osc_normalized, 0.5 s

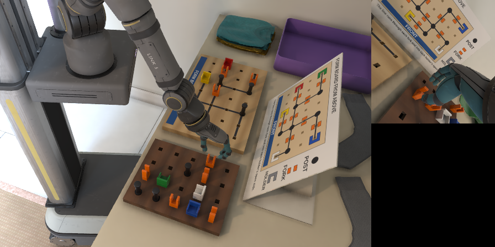R 423 -233 849, 0 0 -100, 94 -33 0, 34, tips 12 16 105, 18 63 105, 4 63 105. Base. Camera 304 -762 1573, 4 65 -76, 100 0 6

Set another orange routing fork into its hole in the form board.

[-0.003, 0.000, -0.070, 0.000, 0.000, 0.000, 0.15, 0.000, 0.000, 0.000, 0.000, 0.000, 0.000, 0.000, 0.000, 0.000, 0.000, 0.000, 0.000]
